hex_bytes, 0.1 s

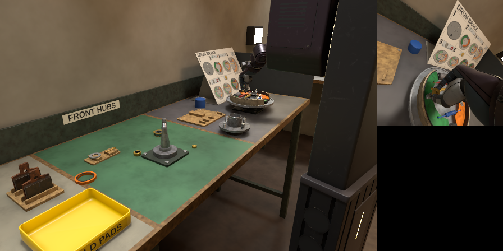R 263 296 1237, 0 100 0, -33 0 95, 5, tips 13 26 104, 13 50 105, 5 37 53, -9 36 47, -18 35 42. Base. Camera 412, 0 36 93, 100 0 0

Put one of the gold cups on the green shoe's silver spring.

8027F983F800800800FFF800800800800800800800800800800800800800800800800800800
